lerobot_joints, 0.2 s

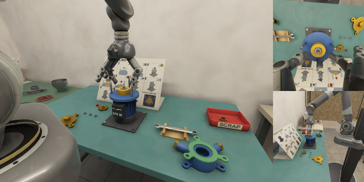R joints 8 11 31 119 -22 60 -102, 467 157 200, 0 2 -100, -38 93 2, 63, tips 0 -44 170, 30 114 166, 0 42 172, -30 115 165. Torso joints 732. Camera 104 -285 371, 66 66 -36, 70 -71 -2
{"j1.pos": 8.0, "j2.pos": 11.1, "j3.pos": 31.1, "j4.pos": 119.2, "j5.pos": -22.1, "j6.pos": 59.7, "j7.pos": -101.8, "grip.pos": 41, "thumb_x.pos": 0.0, "thumb_y.pos": -44.5, "thumb_z.pos": 169.8, "index_x.pos": 30.3, "index_y.pos": 114.3, "index_z.pos": 165.6, "middle_x.pos": 0.0, "middle_y.pos": 41.7, "middle_z.pos": 171.8, "ring_x.pos": -30.3, "ring_y.pos": 114.7, "ring_z.pos": 165.0, "t1.pos": 731.6}

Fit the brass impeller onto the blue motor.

{"j1.pos": 8.1, "j2.pos": 10.7, "j3.pos": 31.2, "j4.pos": 118.7, "j5.pos": -22.2, "j6.pos": 61.0, "j7.pos": -102.5, "grip.pos": 42, "thumb_x.pos": 0.0, "thumb_y.pos": -44.9, "thumb_z.pos": 169.8, "index_x.pos": 30.3, "index_y.pos": 123.3, "index_z.pos": 158.6, "middle_x.pos": 0.0, "middle_y.pos": 42.6, "middle_z.pos": 171.8, "ring_x.pos": -30.3, "ring_y.pos": 123.7, "ring_z.pos": 158.0, "t1.pos": 731.5}
